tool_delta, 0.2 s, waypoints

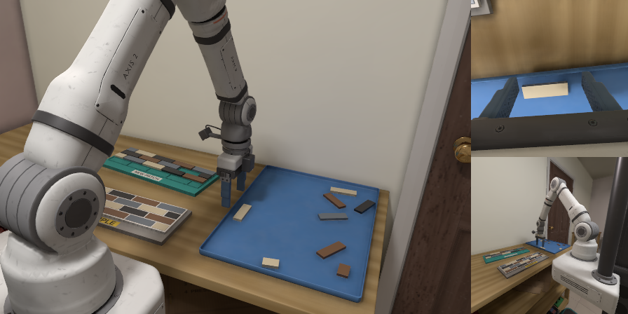R 14 499 861, 0 100 1, 41 -1 91, 80. Base. Camera 549, 2 42 91, 100 -4 0

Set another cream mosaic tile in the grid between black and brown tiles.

R476492504500499499500 B500500500
